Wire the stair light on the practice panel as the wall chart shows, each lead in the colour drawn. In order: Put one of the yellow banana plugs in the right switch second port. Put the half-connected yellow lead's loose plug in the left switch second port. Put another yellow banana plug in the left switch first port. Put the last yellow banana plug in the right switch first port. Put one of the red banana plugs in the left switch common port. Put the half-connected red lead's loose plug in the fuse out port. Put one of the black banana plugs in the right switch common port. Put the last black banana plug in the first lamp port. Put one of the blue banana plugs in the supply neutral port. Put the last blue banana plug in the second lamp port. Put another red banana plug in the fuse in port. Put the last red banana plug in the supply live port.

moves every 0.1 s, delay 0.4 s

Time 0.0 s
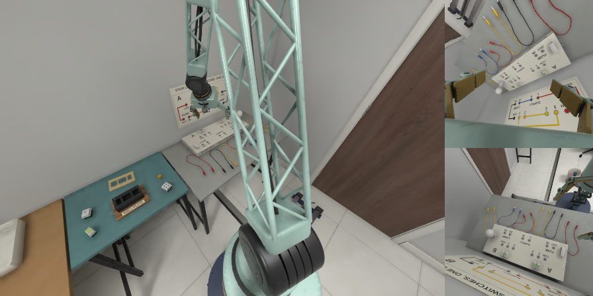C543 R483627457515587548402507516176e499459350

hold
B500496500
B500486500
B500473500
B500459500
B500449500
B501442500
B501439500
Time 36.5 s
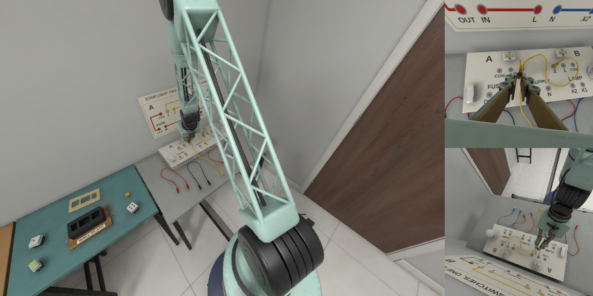C543 R434675461475584549589499546011e473493384

R499505499500499500500
hold
hold
hold
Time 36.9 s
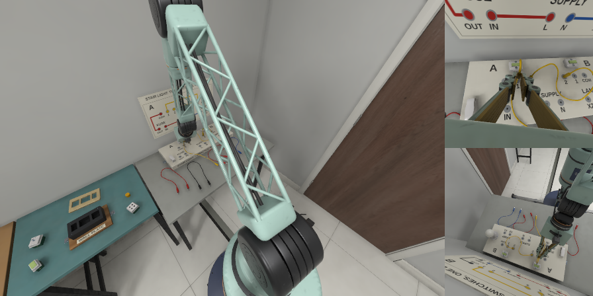C543 R426681464471579554588500548011e467501389

R501492496501500500500
R501483492502500500500
R498479484
R493483479
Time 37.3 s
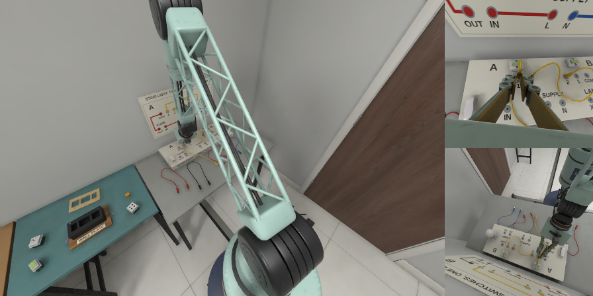C544 R426682464470579554587500548011e467502389

R488496475
R487507476
R489520483
R493523490
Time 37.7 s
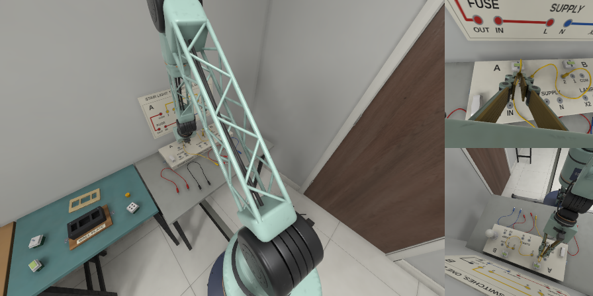C544 R425676459470578555587500549011e467498385

R497520497
R500514500
R502506501
hold
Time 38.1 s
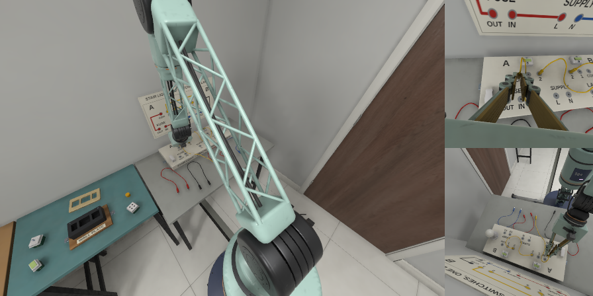C543 R421680451471578556588499548011e461498382

R500500500
hold
hold
R504500509
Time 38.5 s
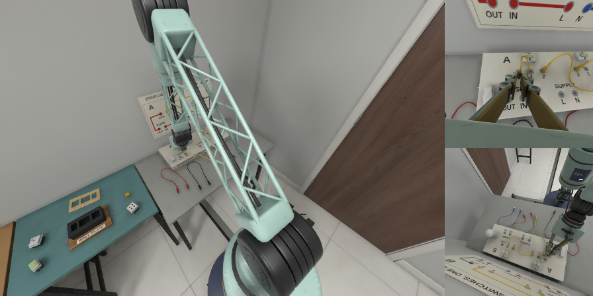C544 R420685450470578555587499548011e458503385

R509500517
R514501521
R517500519
R521500517
R523500514
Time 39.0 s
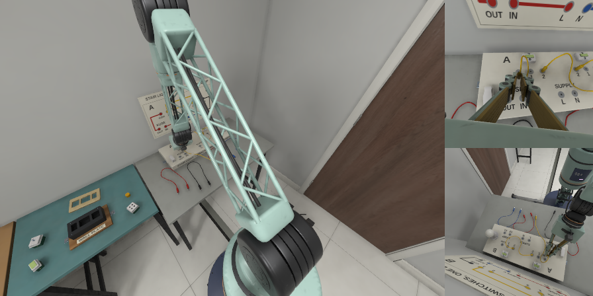C543 R421685452470578556588499548011e459503385

R520500510
R515500508
R507500505
R500499503
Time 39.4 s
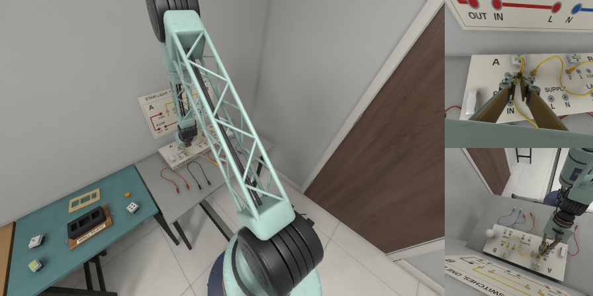C544 R428685459470578555587499549011e466504390

R490498501
R483497500
R480497500
R482496499
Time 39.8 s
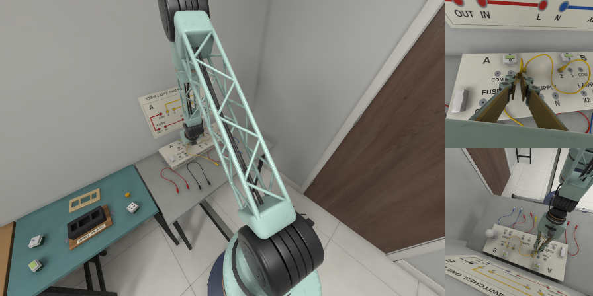C544 R434685463469578555587500549011e471504393

R489496500
R495497500
hold
hold
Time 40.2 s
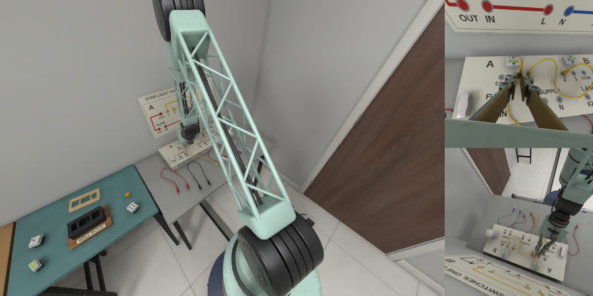C543 R428684463470578555587499548011e467504391

hold
R492501489500500501500
R483500477
R475494469501500500500
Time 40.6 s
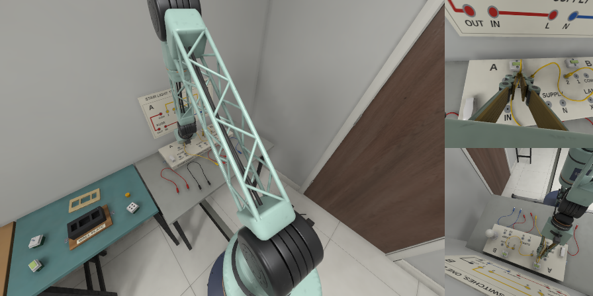C544 R425683463470578555588499548011e466503389

R473488469
R473480473
R475473478
R483471485
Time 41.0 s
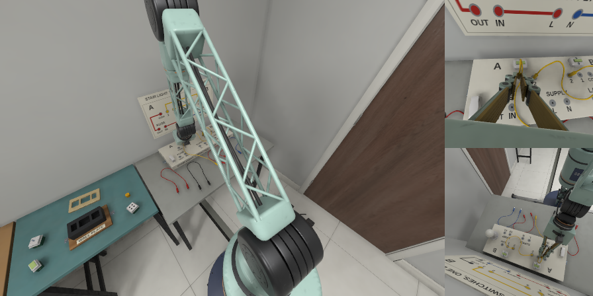C544 R422683459469577555587501549011e463503388

R491473492
R497482498
R499491500
hold
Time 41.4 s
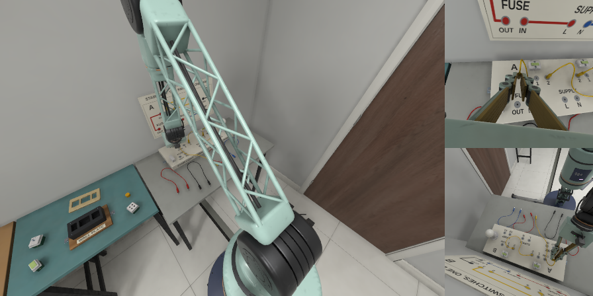C544 R411675448470577556588499548011e455496376

hold
R500500500
hold
hold
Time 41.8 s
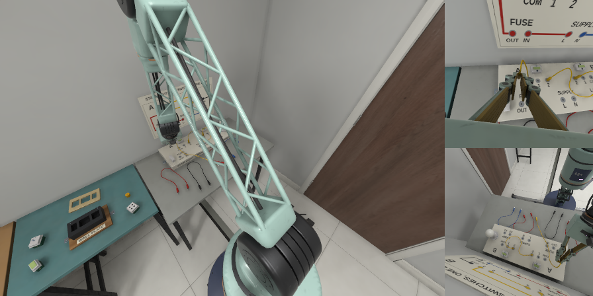C543 R409667445470578555587500549011e457489370

R504501499500504500500
R508503499500509500500
R511503500500514500500
R511504502500517499500
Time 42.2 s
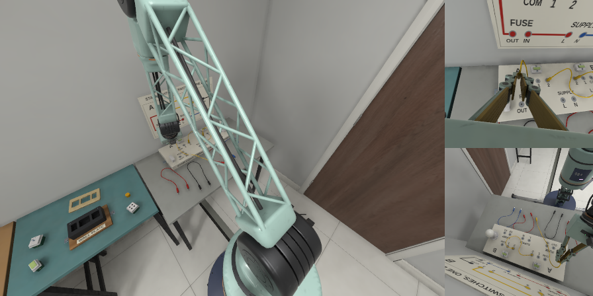C543 R409667446469577555587500549011e457489370

R510505504501519499500
R509506505501520499500
R508507505501520499500
R508507505500519499500
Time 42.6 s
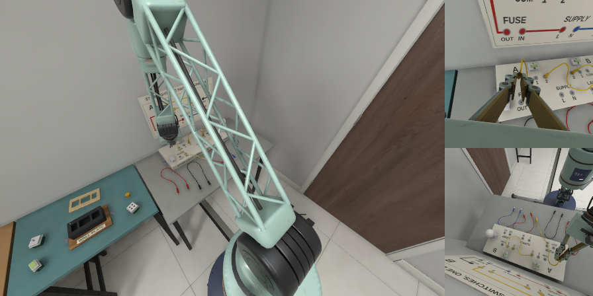C543 R412668445475577558592501539011e455490369

R506508506500519499500
R506509508500519499500
R505509509500519499500
R505511510501518499500
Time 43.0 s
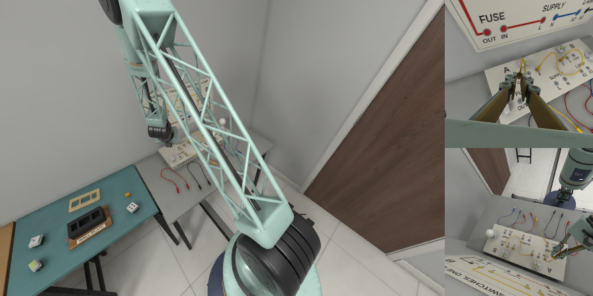C543 R416670447491577563599501514011e448493367

R505513513501518499500
R506515517501516499500
R505517521500510500500
R505515521
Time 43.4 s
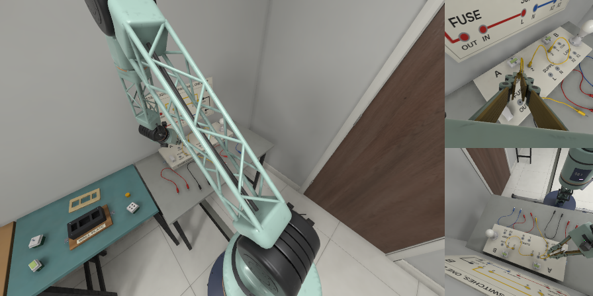C543 R418674450508578562599501487011e442498367

R503510517
R500506511
R499502505
R499500503
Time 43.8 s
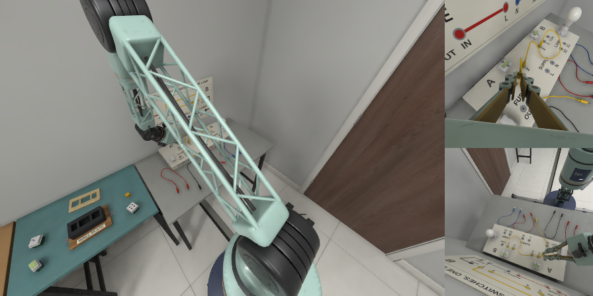C543 R420680457522578559594499466011e437507371

hold
hold
hold
hold
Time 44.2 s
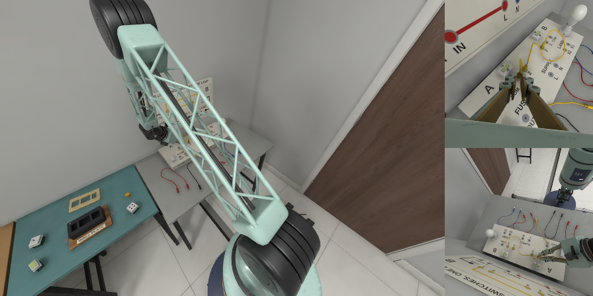C543 R421683462521578559594500466011e437510375

R500502502501500500500
R500504503
R500506502501500499500
R500506501
R499506500
